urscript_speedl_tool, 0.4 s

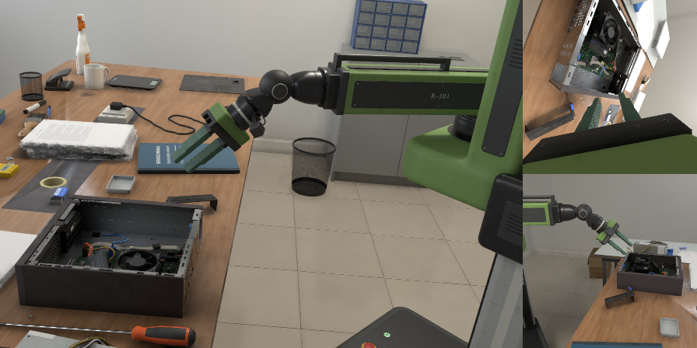R -131 478 1099, -73 66 -16, -49 -68 -55, 39. Camera 689, 3 41 91, 100 -8 0

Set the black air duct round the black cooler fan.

speedl(in_tool([0.013, -0.027, 0.027, -0.04, -0.02, 0.00]), a=5)
rq_move(164)
